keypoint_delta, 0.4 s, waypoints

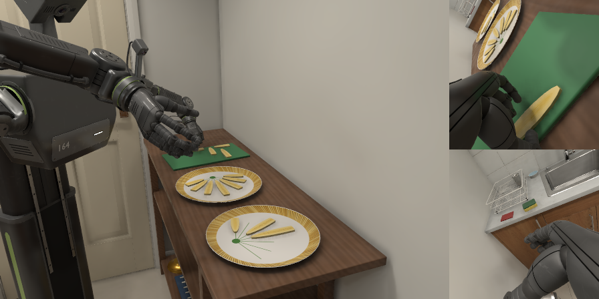R -59 173 620, 89 43 17, 6 25 -97, 81, tips 13 -10 103, 18 89 104, 3 90 105, -11 90 102, -24 88 86. L -147 537 1559, 19 98 6, -30 0 95, 27, tips 13 -12 90, 13 -67 91, 5 -36 62, -9 -34 56, -18 -33 50. Base. Camera 1379, -1 33 94, 100 3 0

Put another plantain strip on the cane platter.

R500500500500500500500500500 L499512498504501492499500507t500496500i501507500m500500500r500500499l500500500 B500500500
